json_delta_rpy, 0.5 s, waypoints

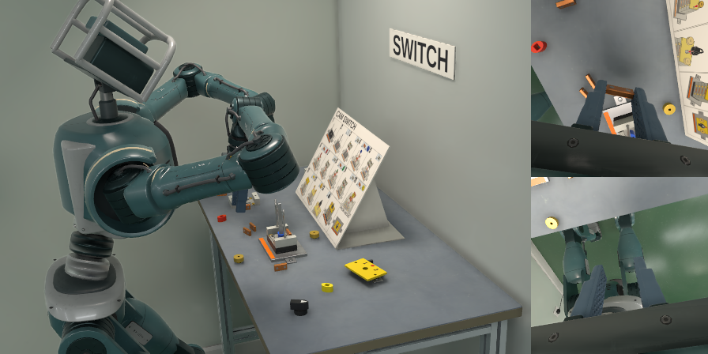R 276 -120 1022, -17 -1 -99, 0 -100 1, 33. L 428 207 952, 8 15 -99, 86 -52 -1, 30. Base. Camera 29 -1456 1586, 21 91 -35, 97 -25 -7

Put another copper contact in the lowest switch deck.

{"right": {"position": {"x": 0.0, "y": -0.1, "z": 0.2}}, "left": {"position": {"x": -12.5, "y": -96.0, "z": 26.9}, "rotation": {"roll": -0.3, "pitch": -0.4, "yaw": -40.0}, "grip": 0.01}, "base": {"forward": -0.1, "left": 0.0, "turn_left": 0.0}}
